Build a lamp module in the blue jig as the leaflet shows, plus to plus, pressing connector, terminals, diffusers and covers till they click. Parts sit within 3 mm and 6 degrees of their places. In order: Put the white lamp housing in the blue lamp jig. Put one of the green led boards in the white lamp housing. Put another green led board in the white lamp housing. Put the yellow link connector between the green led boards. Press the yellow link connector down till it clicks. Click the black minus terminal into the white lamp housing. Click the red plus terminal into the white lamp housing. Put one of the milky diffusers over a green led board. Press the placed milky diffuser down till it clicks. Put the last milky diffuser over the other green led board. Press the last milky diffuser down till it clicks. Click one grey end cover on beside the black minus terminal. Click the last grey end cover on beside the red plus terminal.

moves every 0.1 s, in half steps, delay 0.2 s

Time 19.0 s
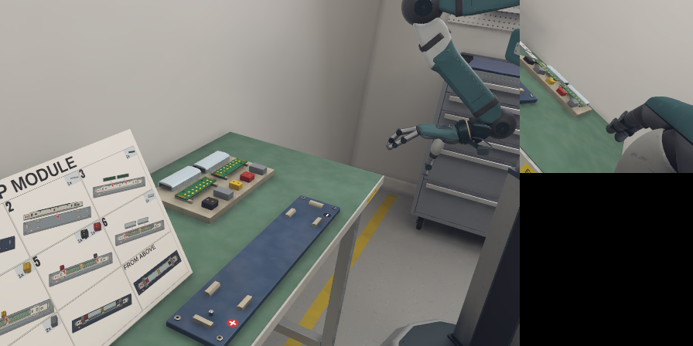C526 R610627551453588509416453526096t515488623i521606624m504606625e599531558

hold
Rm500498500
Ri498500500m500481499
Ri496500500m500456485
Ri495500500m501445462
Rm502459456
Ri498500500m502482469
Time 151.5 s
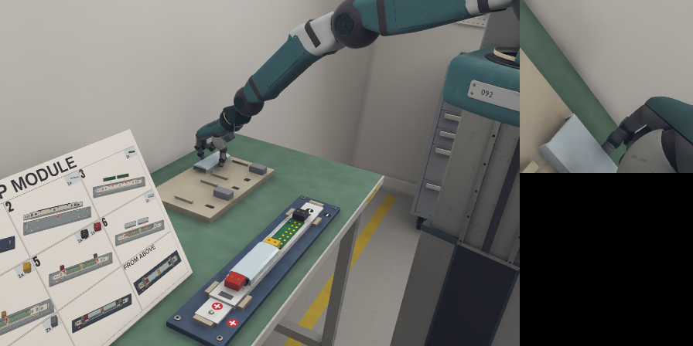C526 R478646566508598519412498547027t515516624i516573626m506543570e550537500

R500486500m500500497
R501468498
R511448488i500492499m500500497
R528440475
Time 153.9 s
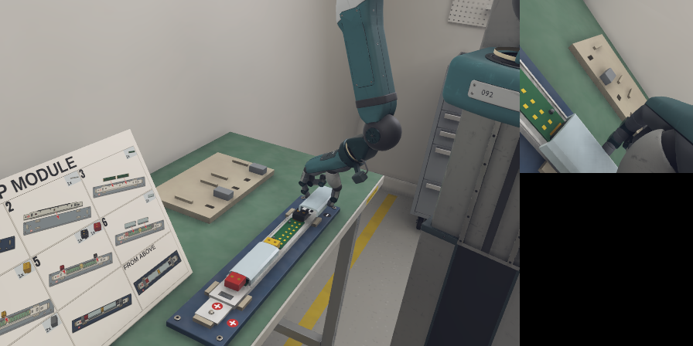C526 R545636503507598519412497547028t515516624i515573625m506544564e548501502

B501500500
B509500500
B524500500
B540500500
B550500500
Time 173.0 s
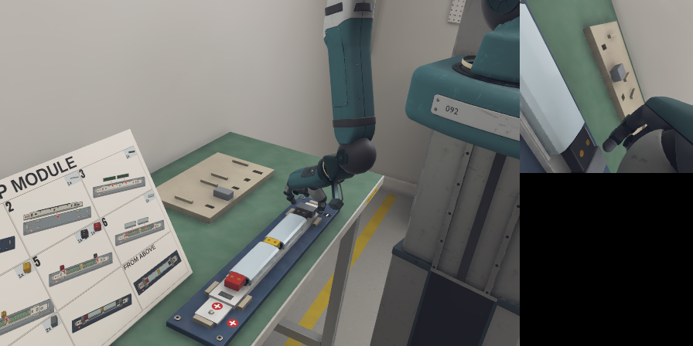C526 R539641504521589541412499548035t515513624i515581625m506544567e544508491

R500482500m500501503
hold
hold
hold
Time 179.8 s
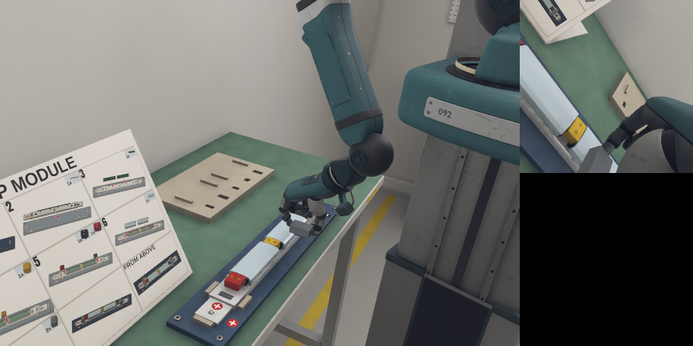C526 R531633463510597522412498547025t515519624i516573626m506545563e522504472

Rt502509499 B566500501
B565500501
B561500501
B552500501
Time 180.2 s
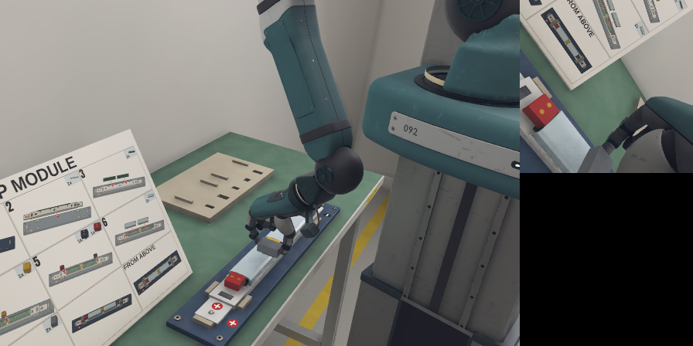C526 R513633444510597522412498547025t516519624i516573626m506545563e505504453

B542500500
B529500500
B515500500
hold
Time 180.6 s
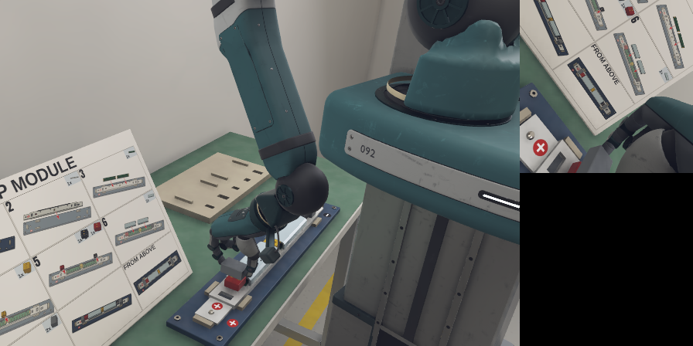C526 R498633426510597523412498547025t517519625i515573626m506545563e489504434

hold
hold
hold
R499520502501498498500
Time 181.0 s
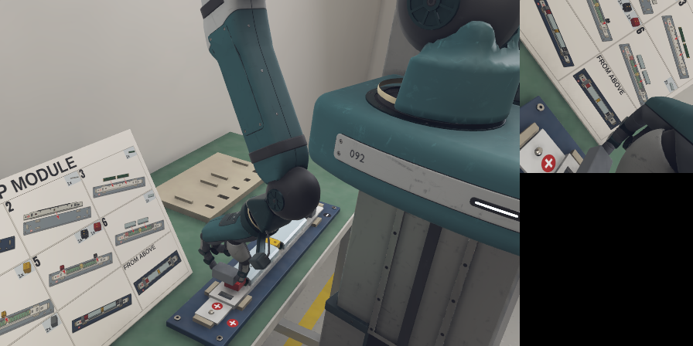C526 R497633425510597522412498547025t517519625i515573626m506545563e488504434

R503538507502498497500
R503542507
R500532503
R500518500t499509498
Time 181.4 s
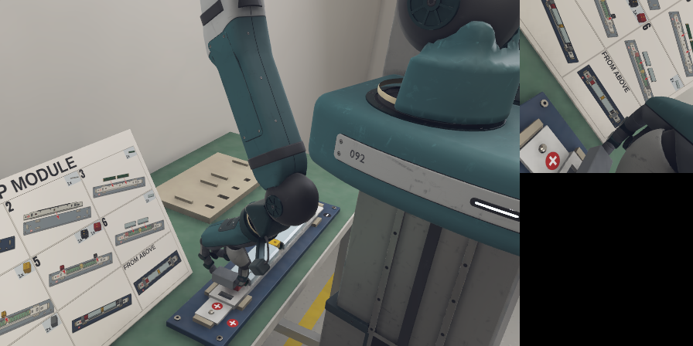C526 R497638425511597523411499546025t517519625i515573626m506545563e488510434

hold
hold
R500500500
hold
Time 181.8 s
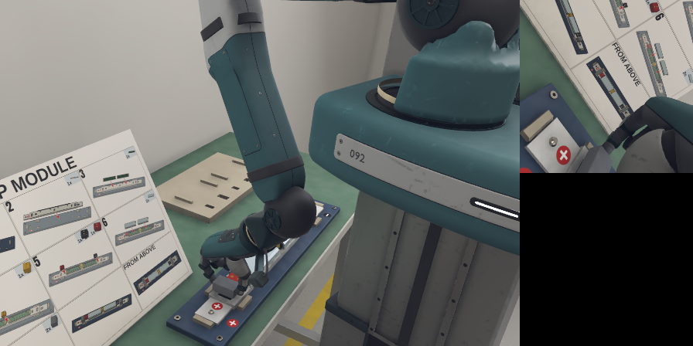C526 R497641426511597523411499546025t516519624i515574626m506545563e488512435

R500502497502500501500
R501504498500502503500
R500506500
R500506500
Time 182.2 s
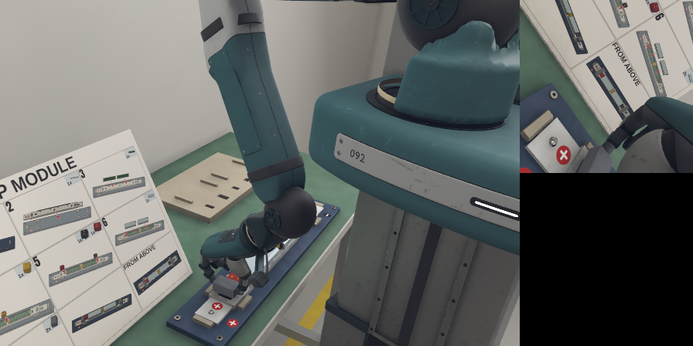C526 R497641425511597524411499546025t515519624i515574626m506545563e488513434

R500508500
R500508500t501508499
hold
hold
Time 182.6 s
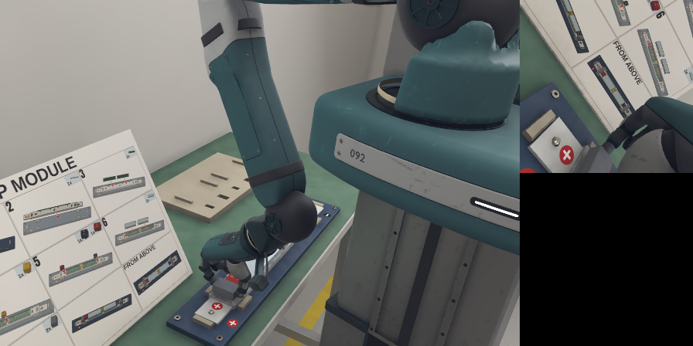C526 R497643425510597524412498547025t515519624i515574626m506545563e488514434

hold
Rt502517497i502483496m500500501
R500502500t503529492i503471491m500500502
R500504500t504536488i505465487m500500501
R500506500
